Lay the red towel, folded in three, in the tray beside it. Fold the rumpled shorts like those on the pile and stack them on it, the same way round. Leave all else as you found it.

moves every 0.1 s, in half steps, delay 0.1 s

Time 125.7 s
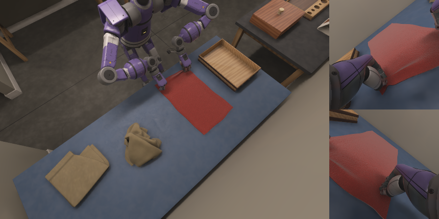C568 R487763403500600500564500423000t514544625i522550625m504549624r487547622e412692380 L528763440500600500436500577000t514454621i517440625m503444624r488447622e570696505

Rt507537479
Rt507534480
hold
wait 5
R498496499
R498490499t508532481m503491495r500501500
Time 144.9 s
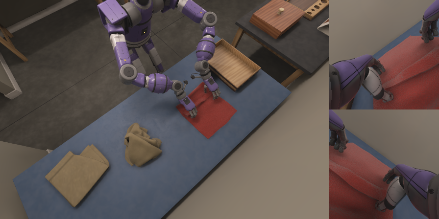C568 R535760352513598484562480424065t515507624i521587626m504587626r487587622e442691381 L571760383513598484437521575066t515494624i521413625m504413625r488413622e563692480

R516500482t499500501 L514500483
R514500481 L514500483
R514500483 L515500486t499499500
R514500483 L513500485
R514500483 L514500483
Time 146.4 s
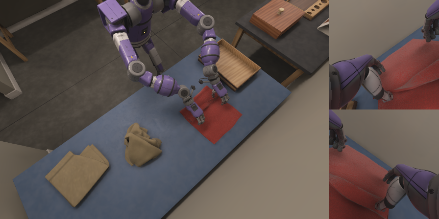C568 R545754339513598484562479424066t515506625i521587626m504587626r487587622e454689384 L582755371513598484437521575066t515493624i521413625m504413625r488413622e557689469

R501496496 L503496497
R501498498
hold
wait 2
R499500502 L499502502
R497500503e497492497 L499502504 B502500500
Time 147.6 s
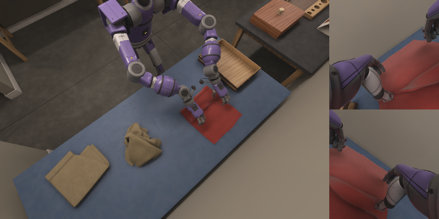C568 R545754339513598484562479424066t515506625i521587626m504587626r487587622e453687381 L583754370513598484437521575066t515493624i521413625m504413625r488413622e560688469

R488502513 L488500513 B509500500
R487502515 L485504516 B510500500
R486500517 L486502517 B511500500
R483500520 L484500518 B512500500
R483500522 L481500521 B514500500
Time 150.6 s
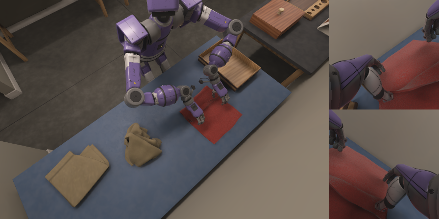C568 R544754339513598484562479424066t515506625i521587626m504587626r487587622e453689343 L582754370513598484438521575066t515493624i521413625m504413625r488413622e598690460

R494500505 L496500505 B503500500
hold
hold
hold
hold
hold
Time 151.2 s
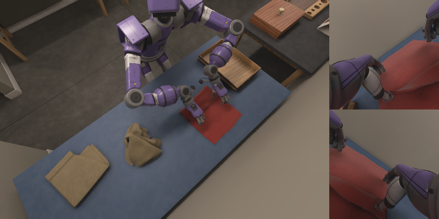C568 R544754339513598484562479424066t515506625i521587626m504587626r487587622e454689342 L582754371513598484438521575066t515493624i521413625m504413625r488413622e599691459

hold
R497498495 L504502493
R496496486 L510504486
R494492477 L520510477
R491488468 L525512468
R488488463 L525512468
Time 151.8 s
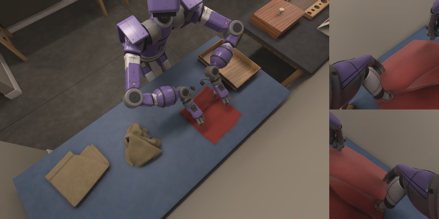C568 R543752336513598484562480424066t515506625i521587626m504587626r487587622e451688342 L585755367513598484438521575066t515493624i521413625m504413625r488413622e598691456

R487490462 L521510471
R484492464 L514506475
R482494463 L506504479e495496482
R482496465 L494502479
R480496464e479486500 L484502472
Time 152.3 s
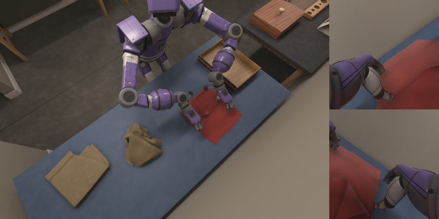C568 R539750327513598484562480424066t515506625i521587626m504587626r487587622e446685341 L589757360513598484438521575066t515493624i521413625m504413625r488413622e597692453

R480496464e477484499 L475502467
R479496466 L469502463
R477500468 L465502464
R475498467 L461500463
R474498469 L465500464
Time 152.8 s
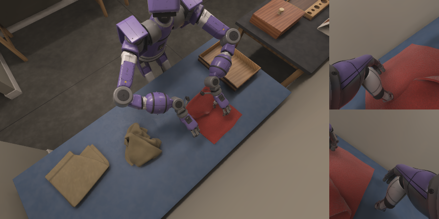C568 R533749317513598484562480424066t515506625i521587626m504587626r487587622e438682342 L581758350513598484438521575066t515493624i521413625m504413625r488413622e591694441

R474496469 L469500465e476500461
R473496471 L470500468
R473498471 L472498470
R473498471 L472500470
R473496471 L472500470
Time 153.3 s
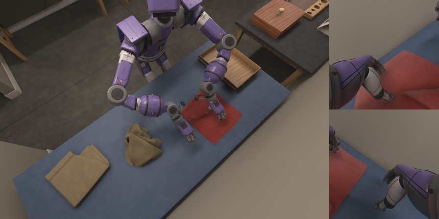C568 R525749308513598484562480424066t515506625i521587626m504587626r487587622e432681343 L572758341513598484438521575066t515493624i521413625m504413625r488413622e584695432

R473496473e478486504 L470500470
R471498472e482486503 L470500470
R473498473 L472500470
R473498473 L472500470
R471498472 L470500470e468496469
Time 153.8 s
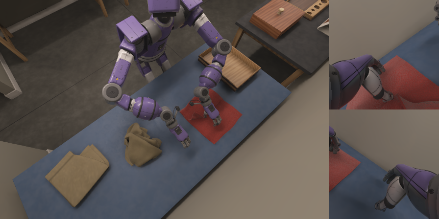C568 R518748302513598484562479424066t515506625i521587626m504587626r487587622e428678344 L565758334513598484438521575066t515493624i521413625m504413625r488413622e577696426

R471498472 L470500470
R471496472 L472500470
R471496472 L469500472
R471496472 L469498472
R471498472 L469500472e460516481
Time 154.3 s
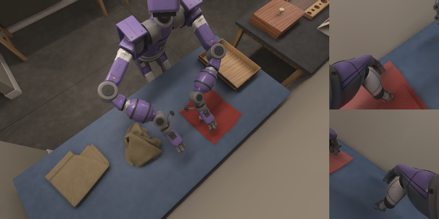C568 R509747294513598484562479424066t515506625i521587626m504587626r487587622e423676346 L556758325513598484437521575066t515493624i521413625m504413625r488413622e566696417

R472498475 L471500472
R474498477 L474500475
R480498483 L479498481
R488500490 L487500488
R495500494 L495500494
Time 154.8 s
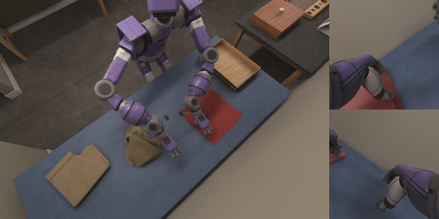C568 R503747288513598484562480424066t515506625i521587626m504587626r487587622e420675347 L549758319513598484438521575066t515493624i521413625m504413625r488413622e558698413

hold
hold
hold
R504498501 L504496501
R508498500t500501500i500499500m500499500r500499500 L508488500502500501500t500499500i500501500r500501500
R517496499501500503500t500505500i500498500m500498500 L518474503m500501500
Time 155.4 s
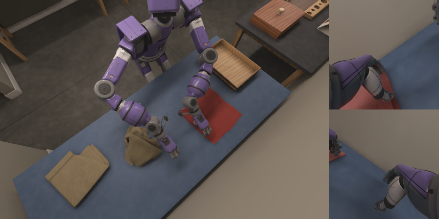C568 R503747287513598484562479424066t515506625i521587626m504587626r487587622e421675346 L549757319513598484438521575066t515493624i521413625m504413625r488413622e558698413

R527494500t500501500r500498500 L525466506502500501500t500497500i500503500m500503500r500502500
R539494502503500503500t500505500i500497500m500498500r500498500 L537466509503500503500t500496500m500501500r500502500
R545498503505500504500t500514499i500492500m500495499r500497500e540492485 L545472512505500504500t500488499i500507500m500503499r500503500
R552498508503498503500t500501500i500499500m500499500e549492484 L554482517505500504500t500498500i500502500m500501500
R558500509503498503500t500507499i500495499m500496499r500498500 L557492520505498504500t500492500i500506500m500504500r500502500
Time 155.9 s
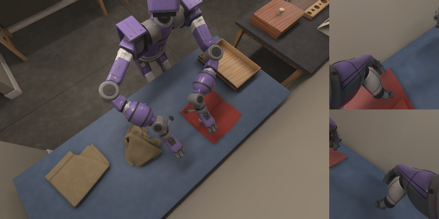C568 R512746288511599487563483424050t515517624i521581626m504583625r487584622e430674343 L558749321511599487437517576053t515485624i521418625m504416625r488416622e567694416

R563500513503498503500t500495500i500501500m500499500 L560494523503498505500t500503500i500499500m500502500
R564502516503498503500t500498500i500499500m500498500r500498500 L561500525503498505500t500502500i500501500m500502500r500502500e542492528
R569502519503500503500i500501500 L565498526503498503500i500499500m500502500
R573502522503500503500i500499500m500498500r500497500 L565498528505500504500t499500500i500501500m500502500r500502500
R573502522503498503500t500505500i500498500m500499500 L565498528505500504500t500496500i500502500m500501500r500502500
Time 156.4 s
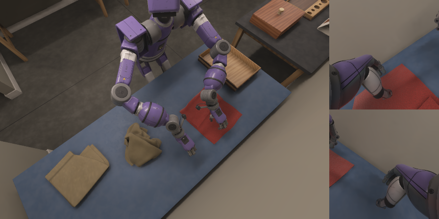C568 R530746292508599491564488424052t515514624i521580625m504581625r487582622e446675340 L575748327508599491436512575052t515487624i521420625m504419625r488418622e577692424

R573504522503498503500t500502500m500498500r500497500e570500498 L566498529503498503500t500498500m500502500r500502500
R571504522503498503500t500504500i500497500 L565498528503498503500t500496500i500502500r500502500
R572504524503498503500t499500500i500498500m500498500r500498500 L564498530503498503500t500490499i500506500m500504500r500503500
R570506524503498503500t500503500i500498500m500499500 L563498528503498503500t500499500i500501500m500501500e525488527
R566508523503498503500t500508499i500496500m500498500r500498500 L561502527505498504500t500494500i500504500m500503500r500502500e521488521
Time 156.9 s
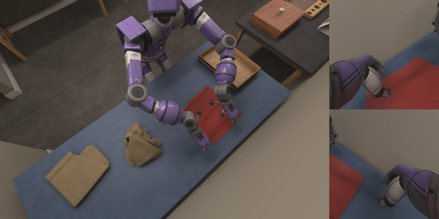C568 R550747298505600495566493425045t515517624i521577625m504578625r487578622e465677340 L592748335505600494434507575040t515479624i521425625m504423625r488422622e586690432

R562510521503500503500t500501500i500499500m500499500 L557504524t500504500i500499500m500501500e515494519
R562516521503500503500t500505500i500496500m500497500r500498500 L553512525503498503500t500502500i500501500m500502500r500502500e513500519
R559524520503498503500t500497500i500501500m500498500 L550522522505498504500
R552532520503498503500t500498500i501500500 L548532521505498504500i500499500m500499500
R545528516501498503500i500501500r500499500 L539532516t500496500i500502500m500501500
